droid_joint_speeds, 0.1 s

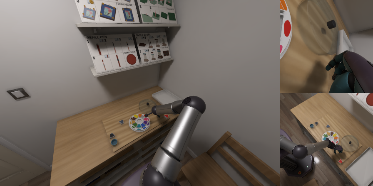R joints 70 62 42 98 52 -36 -111, 492 -401 70, -15 -44 -89, 94 -33 0, 38, tips 15 11 124, 15 83 125, 6 43 74, -10 40 66, -22 39 60. Torso joints 729. Base. Camera 17 106 831, 69 -41 -59, -51 -86 0

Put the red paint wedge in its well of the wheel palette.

[-0.42, 0.34, -0.10, -0.85, 0.79, -1.05, 0.12, 0.61, 0.000, 0.000, 0.000, 0.000, 0.000, 0.000, 0.000, 0.000, 0.000, 0.000, 0.000, 0.000, 0.000, 0.000, 0.000, 0.003, 0.000, 0.000, 0.00]
